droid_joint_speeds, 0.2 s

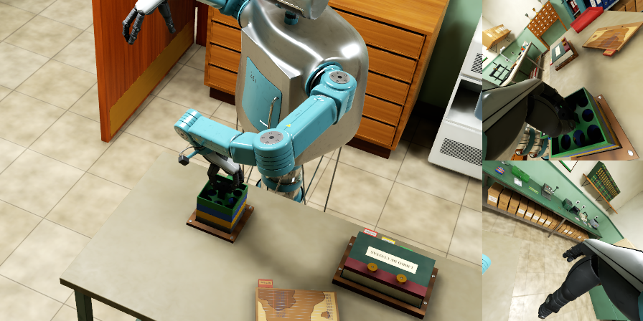R joints 122 14 -61 87 76 -115 66, 470 -51 517, 0 0 -100, 100 0 0, 96, tips 15 -12 123, 21 106 124, 4 106 125. L joints 97 30 -107 105 108 -104 -142, 360 190 128, 0 0 -100, 79 -61 0, 25, tips 16 -27 124, 21 -67 125, 4 -67 125. Torso joints 310. Base. Camera 1111 1349 1530, -41 -60 -68, -86 50 9

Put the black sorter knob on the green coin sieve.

[0.00, 0.00, 0.00, 0.00, 0.00, 0.00, 0.00, 0.00, 0.000, 0.000, 0.000, 0.000, 0.000, 0.000, 0.000, 0.000, 0.000, 0.45, -0.33, -0.54, 0.59, -0.60, 0.10, -1.22, 0.89, 0.000, 0.000, 0.000, 0.000, 0.000, 0.000, 0.000, 0.000, 0.000, 0.000, 0.000, 0.000, 0.00]
